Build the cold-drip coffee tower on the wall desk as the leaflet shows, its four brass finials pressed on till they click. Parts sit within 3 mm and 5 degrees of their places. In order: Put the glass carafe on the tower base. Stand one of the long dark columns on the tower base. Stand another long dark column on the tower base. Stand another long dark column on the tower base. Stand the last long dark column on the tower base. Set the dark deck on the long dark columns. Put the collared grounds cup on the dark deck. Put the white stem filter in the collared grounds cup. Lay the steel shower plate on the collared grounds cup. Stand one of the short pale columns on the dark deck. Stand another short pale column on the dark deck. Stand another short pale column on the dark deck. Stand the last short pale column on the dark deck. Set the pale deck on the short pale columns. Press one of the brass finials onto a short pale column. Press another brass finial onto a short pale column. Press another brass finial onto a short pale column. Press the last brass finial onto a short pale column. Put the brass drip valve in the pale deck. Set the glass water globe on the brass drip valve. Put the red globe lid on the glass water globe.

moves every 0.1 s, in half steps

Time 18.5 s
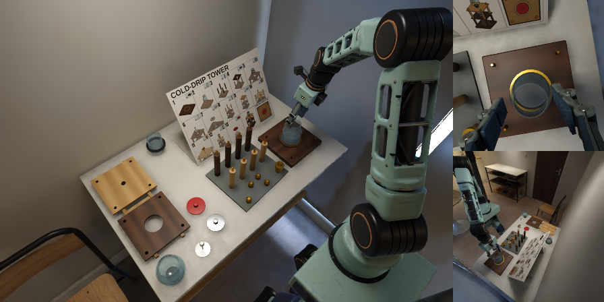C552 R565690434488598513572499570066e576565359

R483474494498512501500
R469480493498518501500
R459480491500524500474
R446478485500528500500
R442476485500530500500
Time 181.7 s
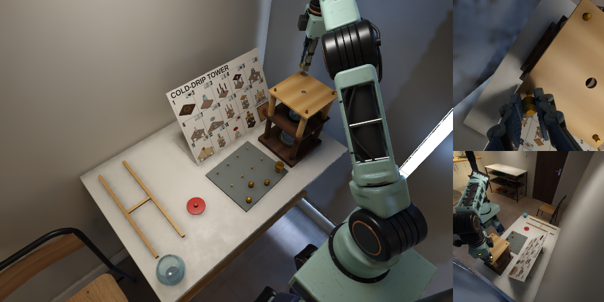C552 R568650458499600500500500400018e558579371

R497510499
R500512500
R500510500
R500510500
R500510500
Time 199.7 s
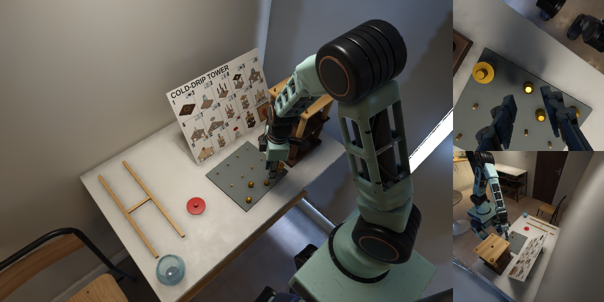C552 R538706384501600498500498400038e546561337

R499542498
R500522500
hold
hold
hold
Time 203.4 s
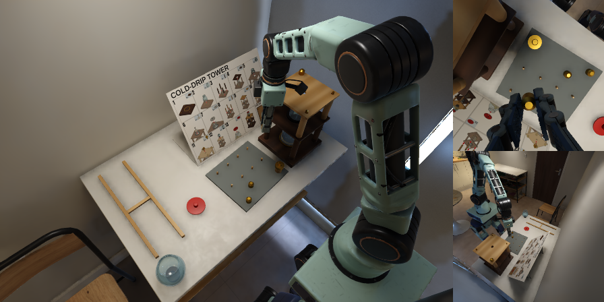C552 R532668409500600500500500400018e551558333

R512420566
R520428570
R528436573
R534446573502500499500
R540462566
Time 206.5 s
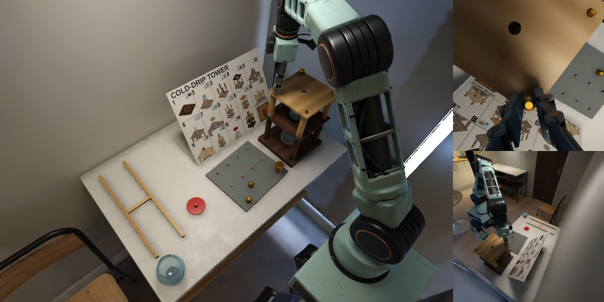C552 R542654436500600500500500400018e550566350

R500500500
hold
hold
hold
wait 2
R500500500500500500510
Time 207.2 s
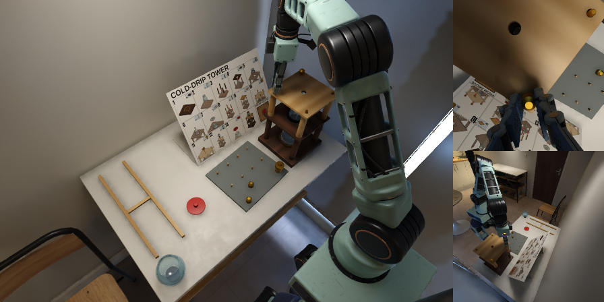C552 R542654436500600500500500400018e550566350

R500500500500500500508
hold
hold
R500496500
R500484500
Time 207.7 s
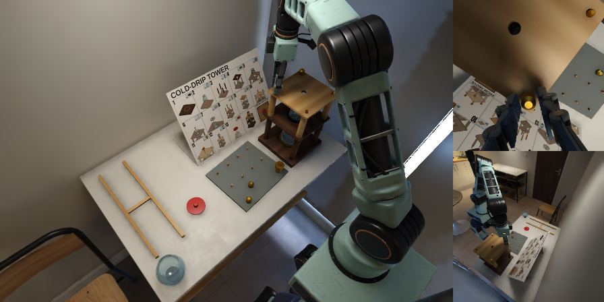C552 R542653436500600500500500400026e550566350

R500476500
R500480500
R499488503
hold
hold
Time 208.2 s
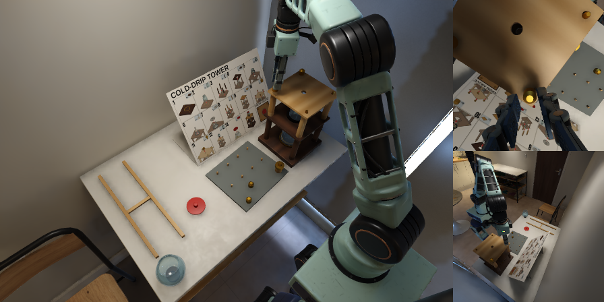C552 R541650436500600500500500400026e550565350

R500502500498502501473
hold
R500500500500500500500
hold
hold
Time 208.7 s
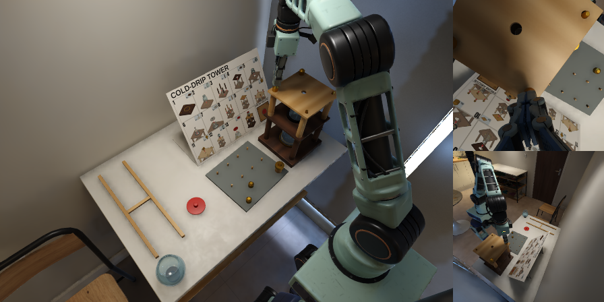C552 R541650436500600500499500400000e550565350

hold
hold
R500504500
R500510500
R500516500
R500516500
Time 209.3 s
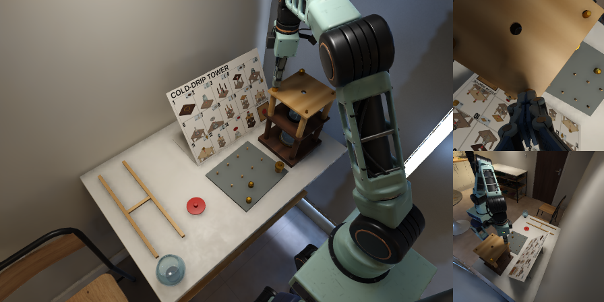C552 R542651436500600500499500400000e550565350

R500522500
R500528500
R498532501
R498538501
R498540501
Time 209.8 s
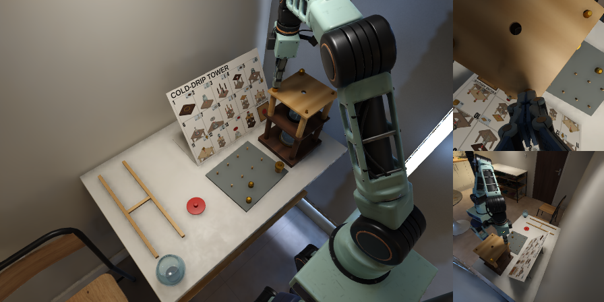C552 R542651436499600501499501400000e550565350

R500540500
hold
hold
R498506501
R497476499
R497456493
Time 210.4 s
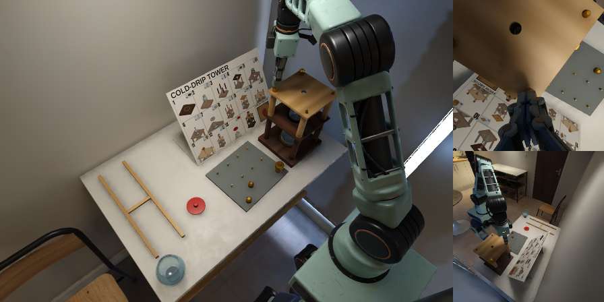C552 R541649436500600500499500400000e550565350

R495452478
R487472458
R477498438499500498538
R473526423
R472550421
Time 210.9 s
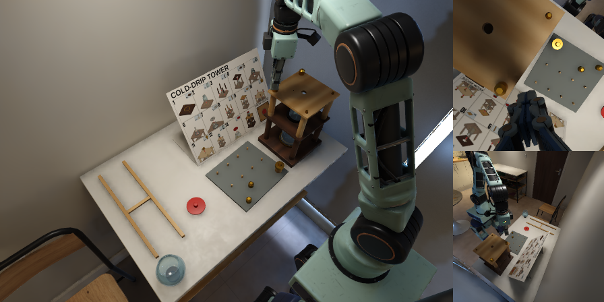C552 R537645423501600500499500400000e553559338

R473566424498500501500
R475574428
R477578434
R479582437
R481586443
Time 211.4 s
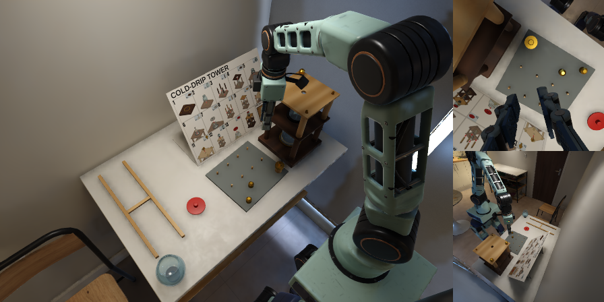C552 R531666404501600500499500400036e554555330

R480588446
R481590447497500499500
R483592448
R484594455
R484592457
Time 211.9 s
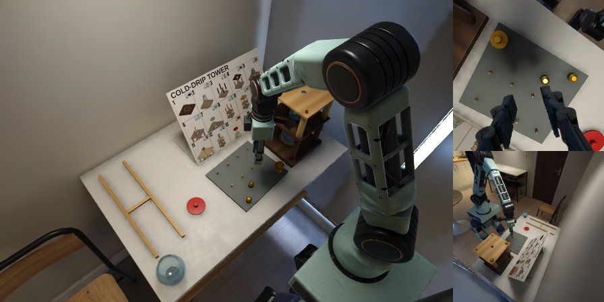C552 R526691389502600498499498400038e546559332

R487586462
R490572470
R494556479
R497538486
R498520494
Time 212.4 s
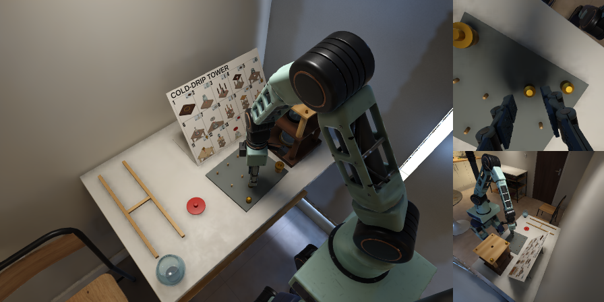C552 R523709382502600498499498400038e537566337

hold
hold
hold
R502510499
R504520498501498502500
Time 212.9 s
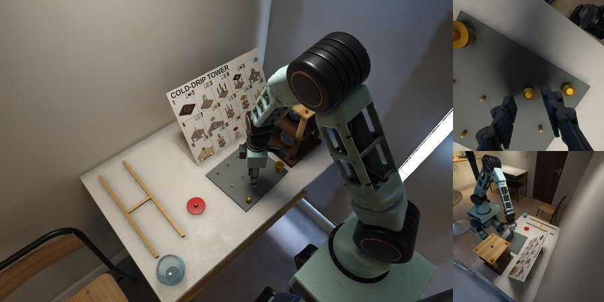C552 R524712382501600498499498400038e537566338

R502530499503498501500
R500536500503500501500
R497530499
R501520502501500502500
R500512500
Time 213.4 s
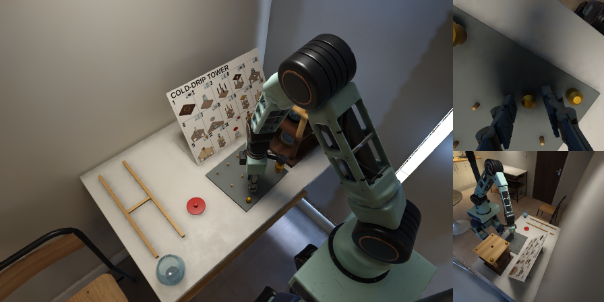C552 R524719382500600500500500400038e535570343

R500508500
hold
hold
hold
R500500500500500500471
hold
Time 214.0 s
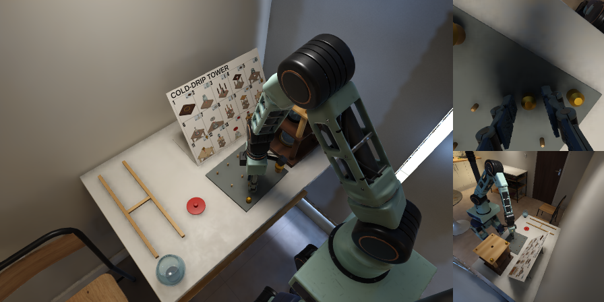C552 R524720382500600500500500400036e535571344

hold
hold
hold
hold
R500492500
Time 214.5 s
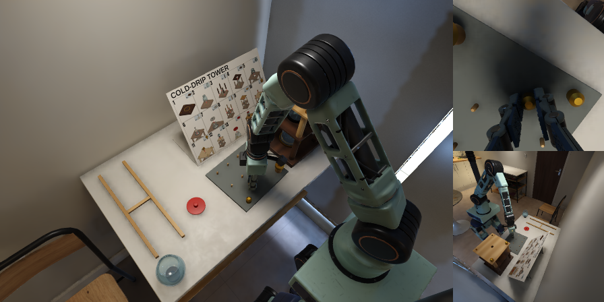C552 R524719382500600500500500400019e535571344

R500478500
R508468499
R524466495
R538462493
R555456493
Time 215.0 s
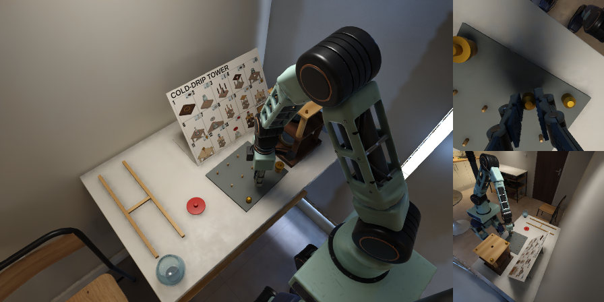C552 R530710381499600500500500400018e540565339

R568448496
R580438500
R584434505
R584430511
R582430516
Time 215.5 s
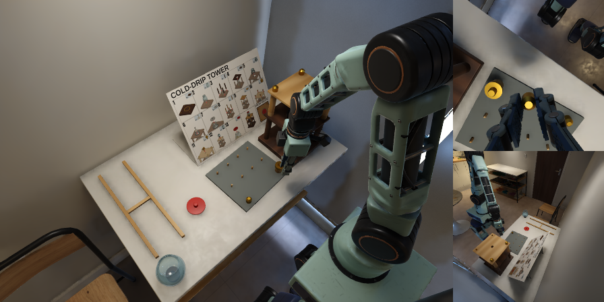C552 R551692382499600500500500400018e559554329

R581430523
R577428531
R576428538
R572430544
R569428552
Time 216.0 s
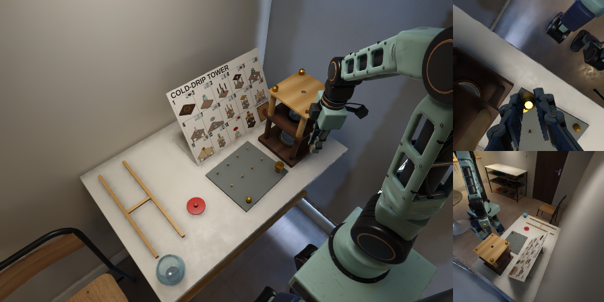C552 R572673391499600500500500400018e574550321

R565428558500500496500
R558430563
R554434569
R547438574
R541442580
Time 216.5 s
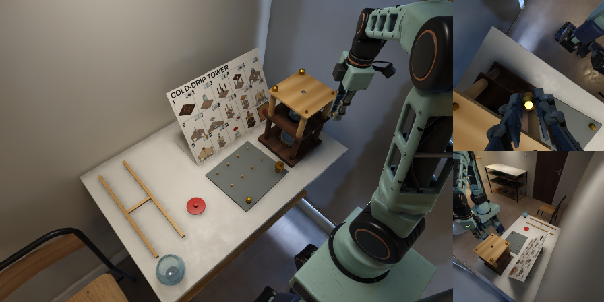C552 R586654409500600500500500400018e572551328

R537446586
R531454587
R523466583
R512486566
R506506545
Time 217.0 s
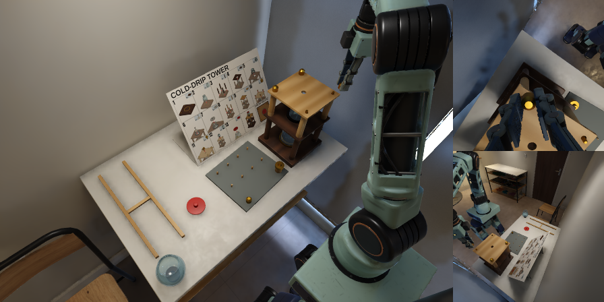C552 R593646430500600499500499400018e567559347

R502514525
hold
hold
hold
R500500500
hold
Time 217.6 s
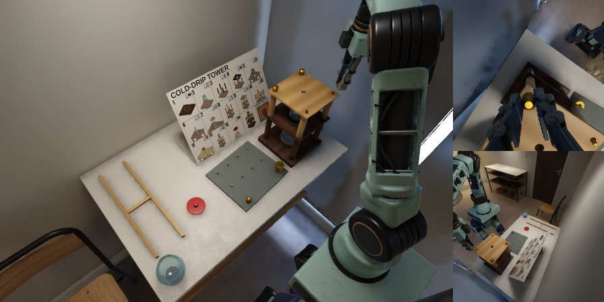C552 R593647432500600500500500400018e566560350

R496502500
R492504501
R491506499
R491506499
R491506499
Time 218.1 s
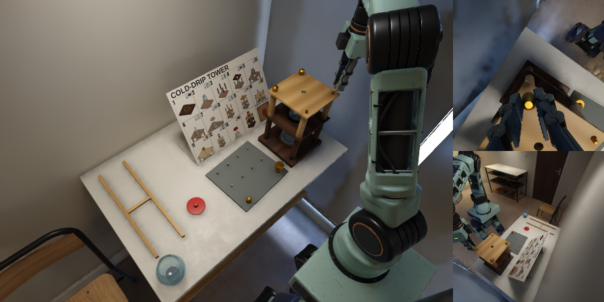C552 R591648432500600500500500400018e565560350

R489506500
R492508501
R496510502
R500510500
R500508500
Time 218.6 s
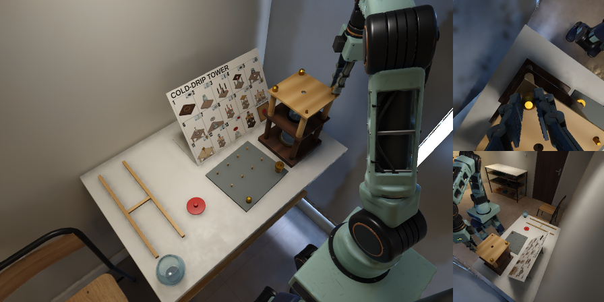C552 R590651432500600500500500400018e565561350

R500508500
R500510500
R500510500
R500510500
R500508500
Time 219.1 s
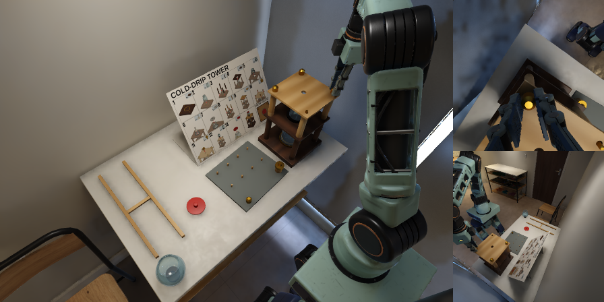C552 R590654432500600500500500400018e564561351

R500506500
R500506500
R500506500
R500500500
hold
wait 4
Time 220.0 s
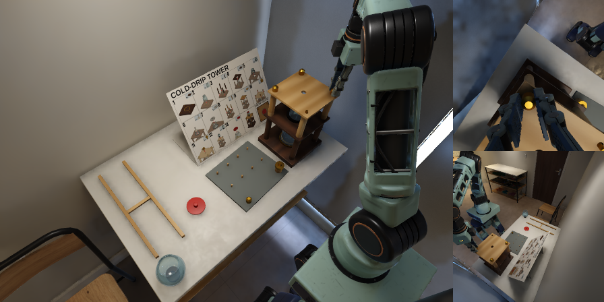C552 R590654432500600500500500400018e564561351

R500500500500500500510
R500500500500500500508
hold
hold
R500498500
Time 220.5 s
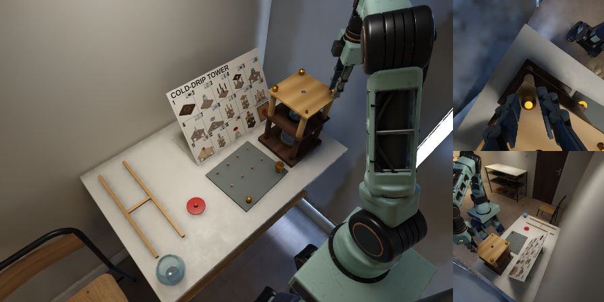C552 R590654432500600500500500400027e564561351

R500488500
R500476500
R500478500
R501486502
R501494502
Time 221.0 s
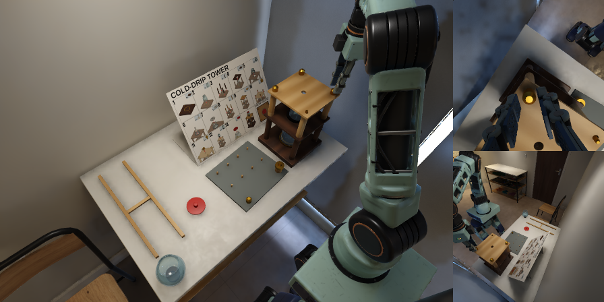C552 R590650433500600500500500400027e565561350

hold
hold
R500500500500502500473
hold
hold
hold
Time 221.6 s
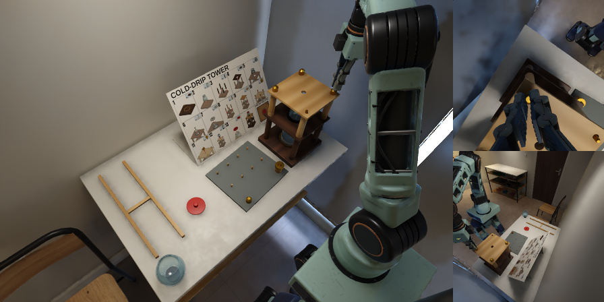C552 R590649432500600500499500400000e565561350

hold
hold
R500504500
R500510500
R500514500
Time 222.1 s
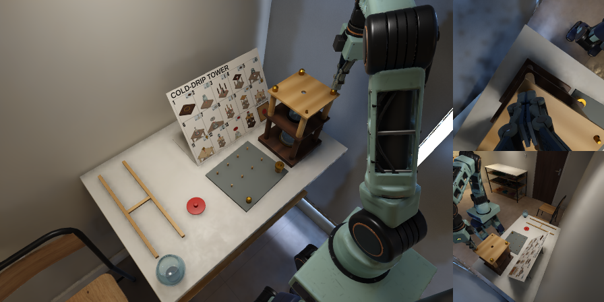C552 R590651432500600500499500400000e565561350

R500514500
R500520500
R500526500
R500532500
R498536501
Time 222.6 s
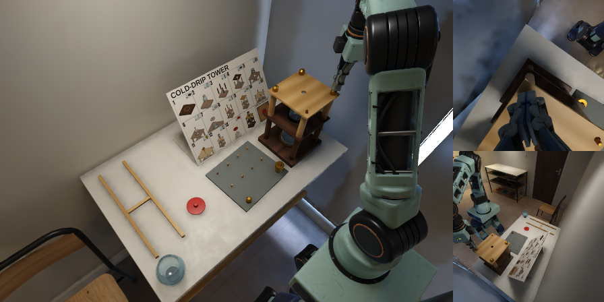C552 R590651432500600501499501400000e565561350

R498540501
hold
hold
R498506501
R498474501
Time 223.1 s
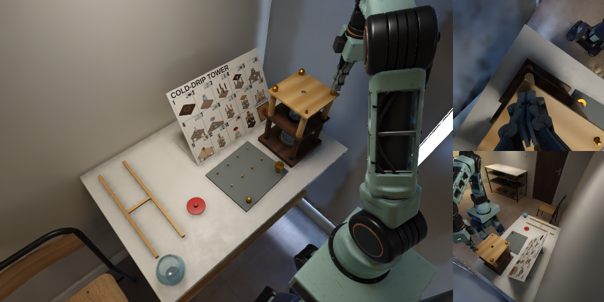C552 R590651432500600500499500400000e565561350

R496452500
R489442494
R469448489
R450454479498500501538
R427472465
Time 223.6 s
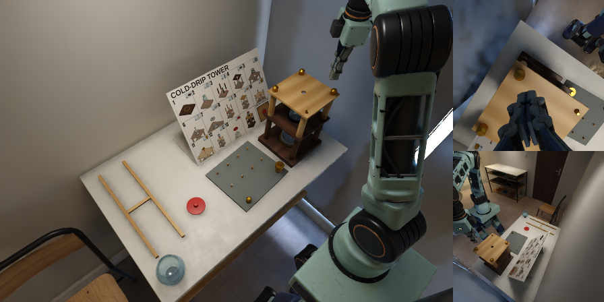C552 R581637429500600500499500400002e565558344

R413494456
R410518448
R413534445
R419546444
R425554442
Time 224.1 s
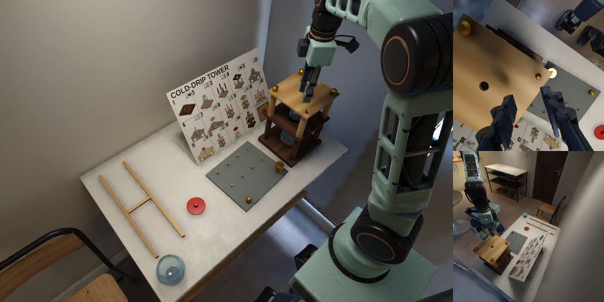C552 R558645414501600500499500400038e564553330

R431560442
R435562442499498503500
R440568442
R442572442
R446572442
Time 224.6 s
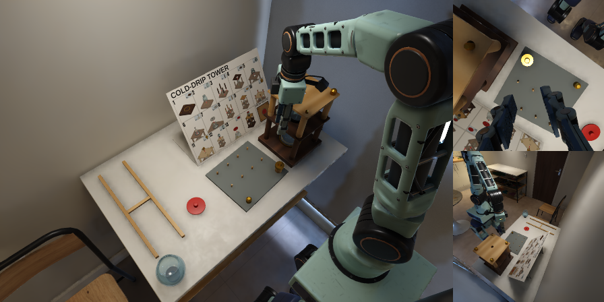C552 R541663398500600499500499400038e564552324

R448576441
R452578442
R454580441
R459582441
R462584440
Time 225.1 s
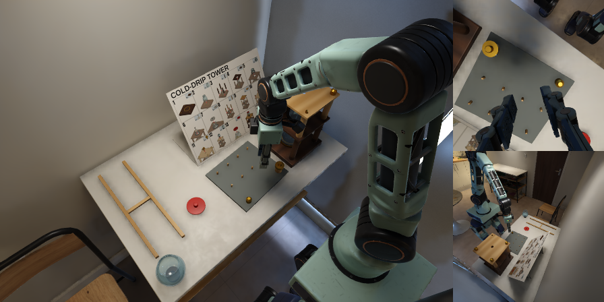C552 R528685382500600499500499400038e556554325

R466584443
R468584444498500501500
R473578449
R479566459
R487552469
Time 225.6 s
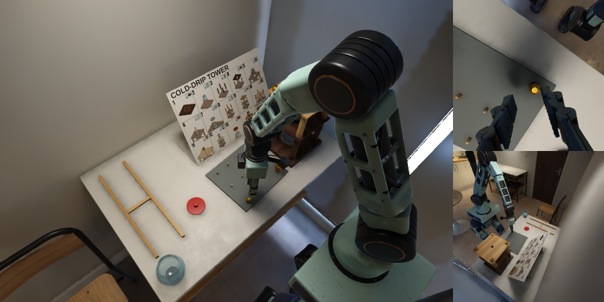C552 R521706368501600499500499400038e542560328

R492536480
R496518491
hold
hold
R500500500
hold
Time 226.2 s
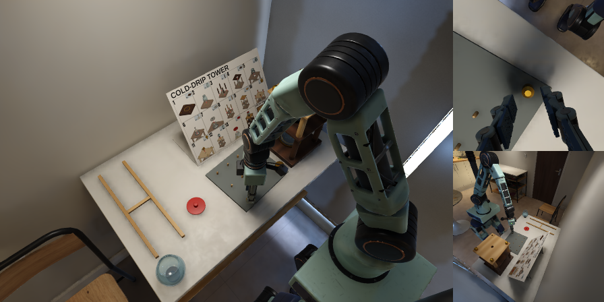C552 R520710366500600499500499400038e539562330

R503506501
R503516501
R503526501503500501500
R500536500
R502534499
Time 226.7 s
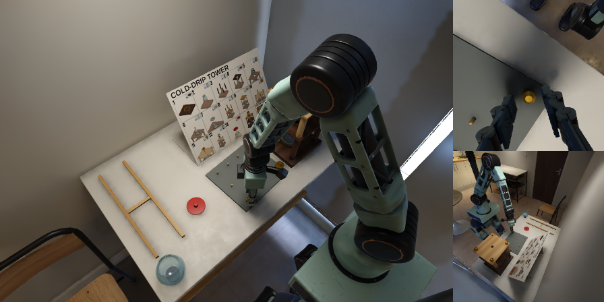C552 R521715366500600500500500400038e536565334

R500526500
R500516500
R500508500
R498504501
R500502500
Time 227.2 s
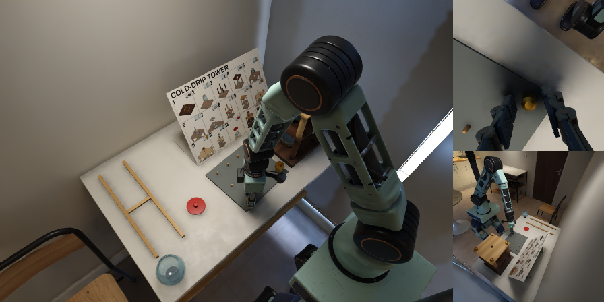C552 R521720366500600500500500400038e534568337

hold
hold
hold
R500500500500500500471
hold
hold
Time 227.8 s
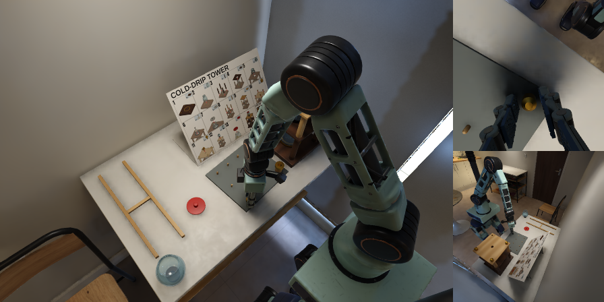C552 R521720366500600500500500400025e535568338

hold
hold
hold
R500492500
R500478500
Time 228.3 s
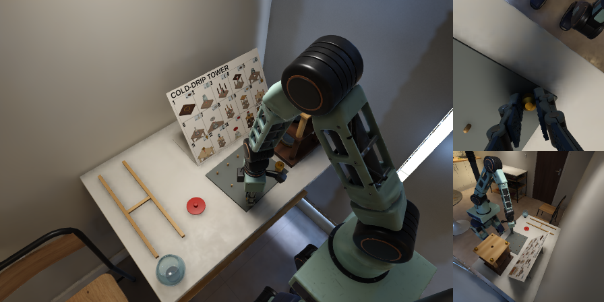C552 R521718366500600500500500400019e535567337

R503466501
R507458508
R514448514
R521438520
R528426527
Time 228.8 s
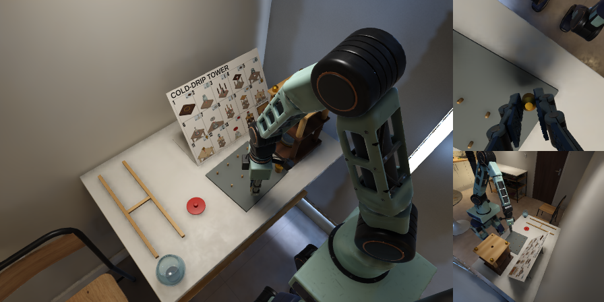C552 R525704370499600500500500400019e543560329

R533414534
R539410538
R542410539
R545412542
R547412546
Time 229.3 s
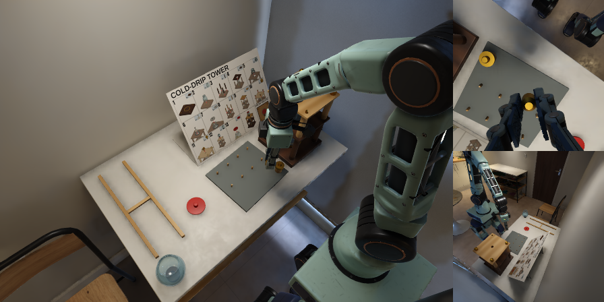C552 R536679380499600500500500400019e562551321

R547416548
R550418549
R553422550
R556424553
R558430558
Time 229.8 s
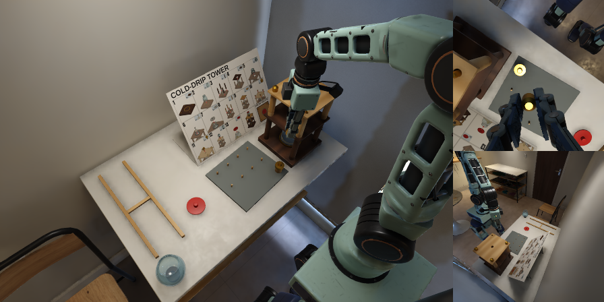C552 R550657394499600500500500400019e573549318

R562436563
R562448561501500497500
R560462558
R549480547
R536498535
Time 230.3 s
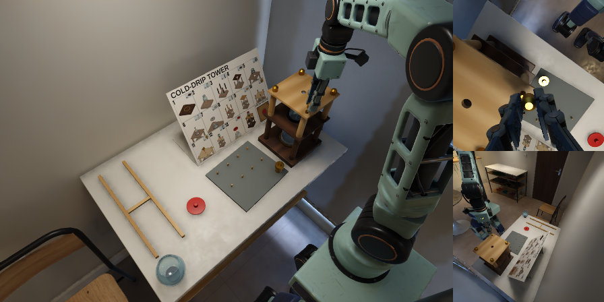C552 R565647409500600500500500400019e570551324

R522506521
hold
R501502502
hold
R500500500
R497500499
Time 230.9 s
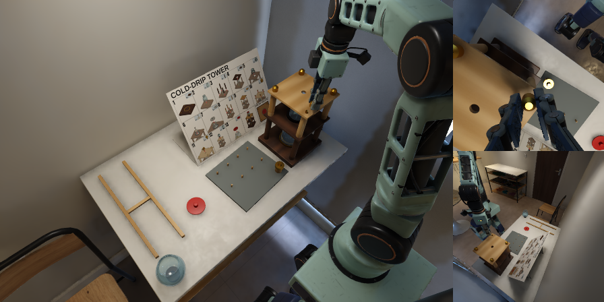C552 R567648411500600500500500400019e568551326

R496504500
R491506499
R489506500
R491506499
R491508499
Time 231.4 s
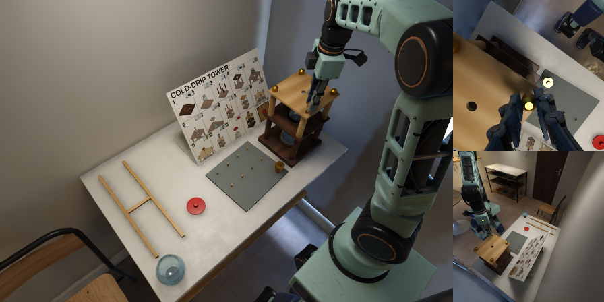C552 R565649410500600500500500400019e568552327

R491508499
R494508500
R498510501
R500510500
R500510500
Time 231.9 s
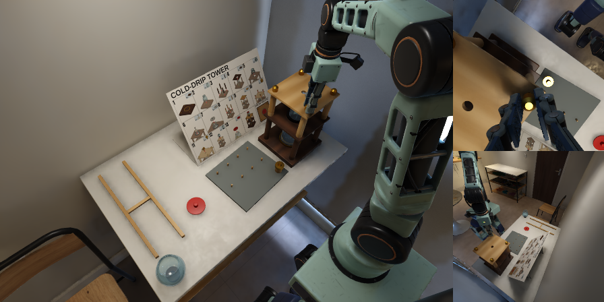C552 R564652410500600500500500400019e567552328

R500510500
R500510500
R500508500
R500506500
R500506500
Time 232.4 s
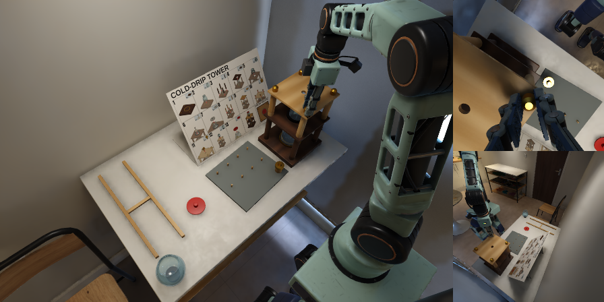C552 R564654410500600500500500400019e566552328

hold
R500506500
R500500500
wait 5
R500500500500500500510
R500500500500500500508
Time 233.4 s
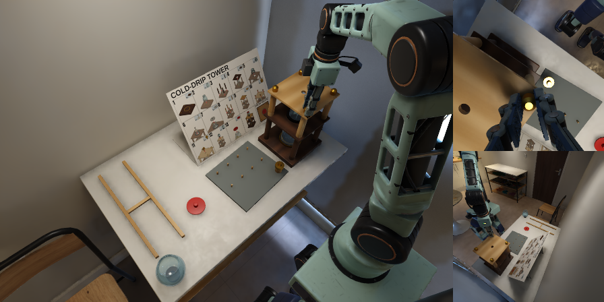C552 R564654410500600500500500400019e566552328

hold
hold
R502494499
R502482499
R500476500
